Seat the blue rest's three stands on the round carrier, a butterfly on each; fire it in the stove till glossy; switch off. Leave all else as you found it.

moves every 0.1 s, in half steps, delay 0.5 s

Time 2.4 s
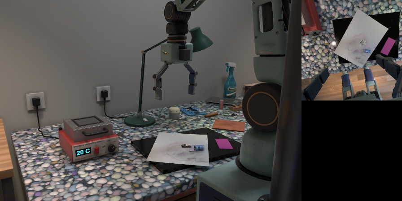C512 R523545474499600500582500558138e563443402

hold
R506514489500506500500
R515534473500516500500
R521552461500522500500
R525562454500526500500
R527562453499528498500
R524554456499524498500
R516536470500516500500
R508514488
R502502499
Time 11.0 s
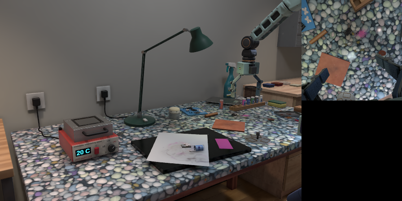C512 R621570594500600503596499526138e662453534

R413520558505500502500
R412520560505500502500
R411524559505500502500
R415530557505500502500
R424540553
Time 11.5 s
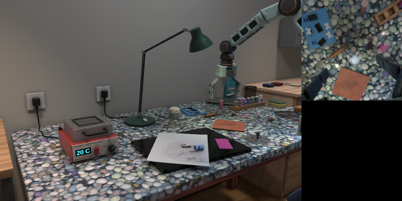C512 R597576609499600507596499526138e646467547

R438548544503500503500
R461550526504500505500
R483542511
R495522504
hold
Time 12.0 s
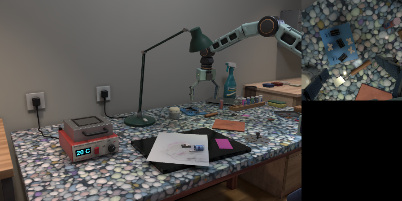C512 R571584626499600510596499526138e631492558

hold
hold
hold
hold
R501518502
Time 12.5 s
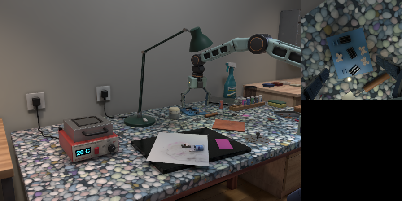C512 R566593629497599511597500526138e627502561

R501536502
R501540502
R500530500
R500514500502500499500
hold
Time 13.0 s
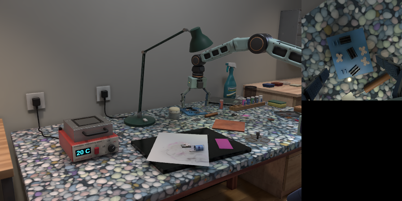C512 R566594630496599512596500526138e627502561

hold
hold
R500500500500500500482
hold
hold
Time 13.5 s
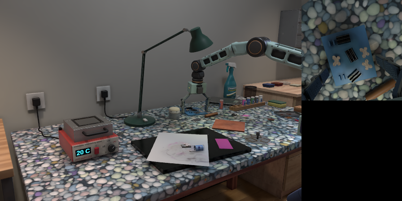C512 R566600630497599512596500526138e626505561

hold
hold
hold
R500502500500500500494
hold
hold
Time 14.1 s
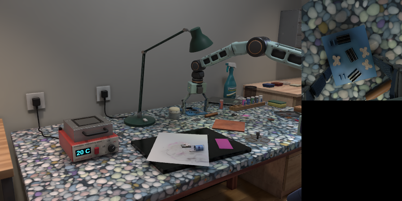C512 R566600630497599512596500526125e626505561

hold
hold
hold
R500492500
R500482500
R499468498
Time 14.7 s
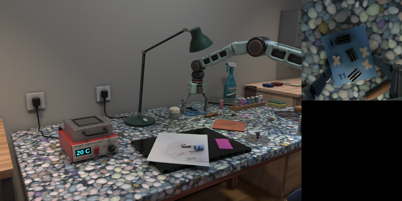C512 R566600630497599512596500526125e626505561

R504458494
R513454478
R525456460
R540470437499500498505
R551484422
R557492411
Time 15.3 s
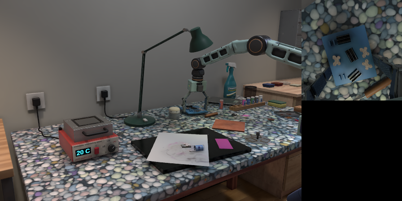C512 R566595629497599512596500526125e627501560

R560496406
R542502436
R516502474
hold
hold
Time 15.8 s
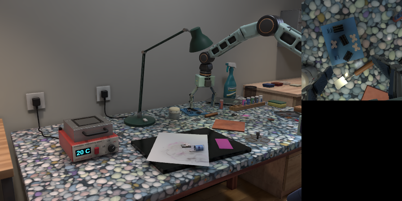C512 R577588612496599513597500526120e635477549

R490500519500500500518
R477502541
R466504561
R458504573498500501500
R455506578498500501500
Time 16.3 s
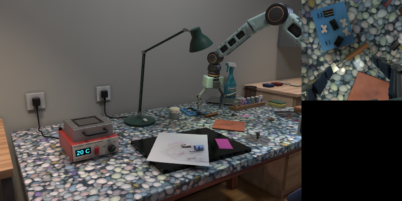C512 R582588604497599512597500526120e638471544

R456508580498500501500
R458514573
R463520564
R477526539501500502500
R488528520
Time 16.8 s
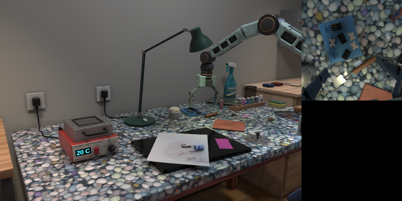C512 R573588620497599511597500526138e632486554

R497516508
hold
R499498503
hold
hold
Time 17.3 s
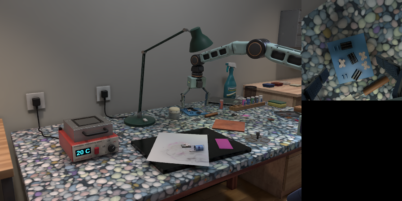C512 R566594633498600509596500526138e627509564

R498514501
R497526503
R499530503
R500524500
R500514500
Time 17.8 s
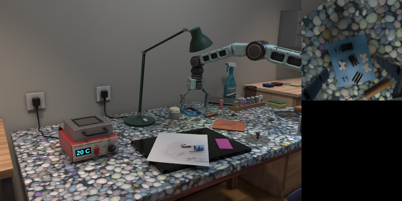C512 R565595633497599510596500526138e627509564

hold
hold
R500498500499500498481
hold
hold
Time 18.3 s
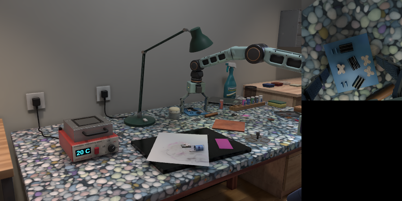C512 R565601634497599510596500526138e626513564

hold
hold
hold
R502502499500500500493
R502502499500500500504
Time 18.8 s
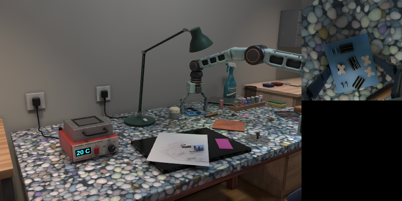C512 R565601634498599510596500526125e626514564

hold
hold
hold
hold
hold
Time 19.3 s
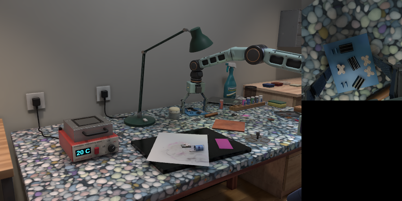C512 R565601634498599510596500526125e626514564

R498496501
R498490501
R500484500
R499480503
hold
R500490500
hold
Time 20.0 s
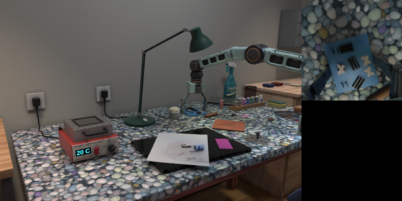C512 R565600634498600510596500526125e626514564

hold
R500490500
R501482497
R507476491
R512478480
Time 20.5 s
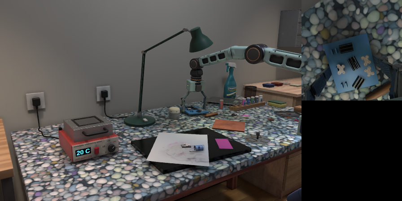C512 R565598634498599510596500526125e626513564

R519480471
R523486461
R531490449
R540494437
R545494429
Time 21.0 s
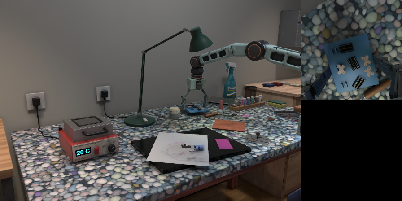C512 R566594632497599510596500526125e627506563

R548496425
R548496425
R549496423
R549496423
R549496423
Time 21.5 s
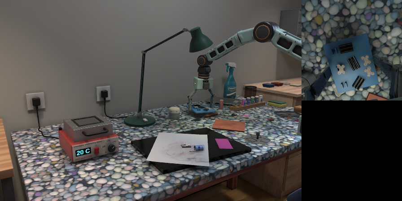C512 R576593617497599510597500526125e633484554

R549498423
R548498425
R547500428
R542500436
R536504445
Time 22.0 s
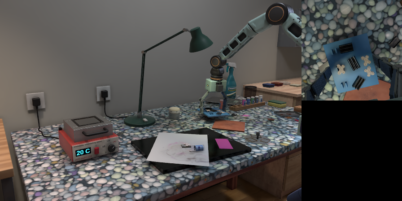C512 R589593597497599510597500526125e640468542

R528506457
R522510468
R518510474
R513508480
R509506486
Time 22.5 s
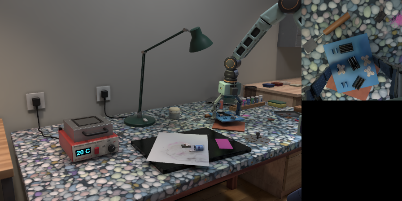C512 R600593579497599510597500526125e646459532

R503502492
hold
hold
hold
R500508500
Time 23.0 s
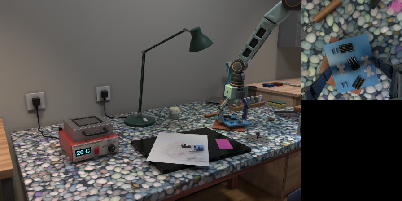C512 R605596572497599510597500526125e647457530

R502516499
R502516499
R500510500
R500506500
hold
hold
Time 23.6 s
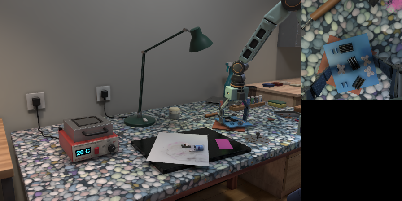C512 R605599571498600510597500526125e646458531

R500506500502498499513
R500502500
R500502500500500500500
hold
hold
hold
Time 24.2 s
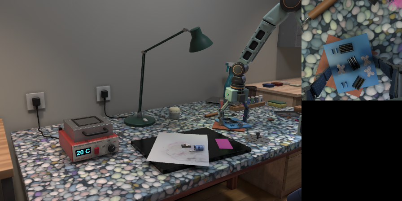C512 R605599571497599510597500526125e645459531

R501486502
R500470504
R497456508
R497454508
R498470505
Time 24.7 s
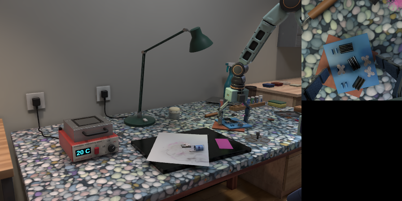C512 R605600572497599510596500526138e645459531

hold
hold
hold
R495496515497502499460
R490492530493502498460
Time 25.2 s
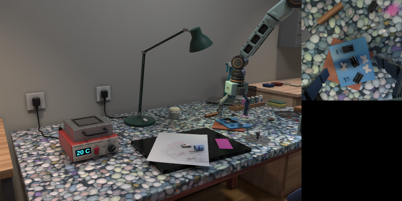C512 R605590573497599510596500526138e650455528

R488490539488504498460
R488490541488504496460
R490492534490504497460
R492494524495502498460
R498496512497500499460
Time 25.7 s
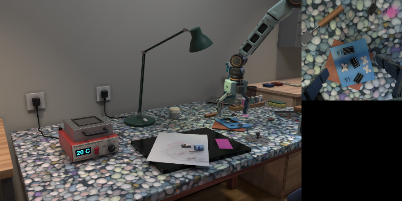C512 R604589576498600507597500526132e650456531

R499500503500500500460
R500502500501500502467
R500500500
hold
R500502500500502500479
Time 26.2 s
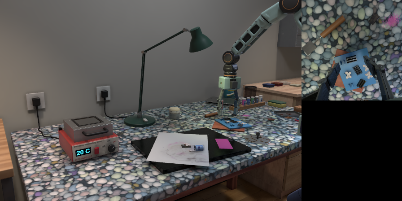C512 R601587584501600500597499523063e648460537

R500510500
R500520500
R502522499
R500518500
R500512500
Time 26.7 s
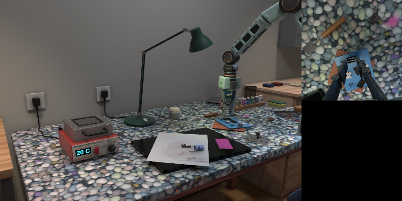C512 R601587584500600500597500523024e648460537

R500510500
hold
hold
R504500500
R510500503
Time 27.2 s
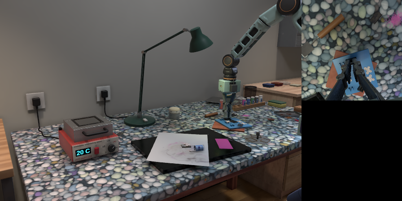C512 R601592584500600500597500522007e646462539

R513500506
R515500505
R514500503
R512500502
hold
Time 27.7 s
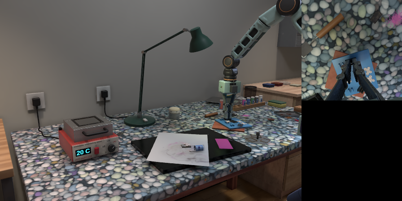C512 R602593584500600500597500522007e647462539

R503500501
hold
hold
R500494500500500500539
R500486500
